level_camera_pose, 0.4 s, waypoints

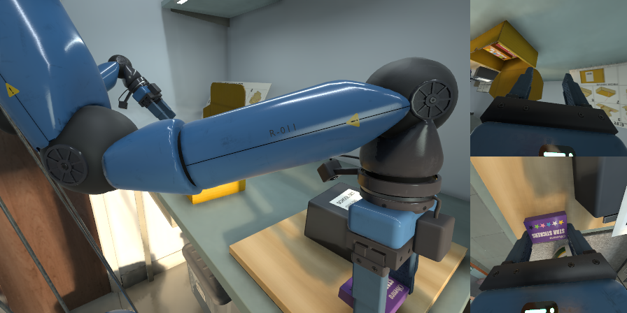R 178 242 196, 8 99 -11, 82 0 57, 68. L -239 143 809, 67 74 -6, 9 0 100, 60. Base. Camera 298, 0 34 94, 100 -1 0
R545561299508599489582500557068 L440536452567574494509500600060 B500500500

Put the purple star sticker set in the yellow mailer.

R540542307518598489577493563057 L440536452566575494508500600060
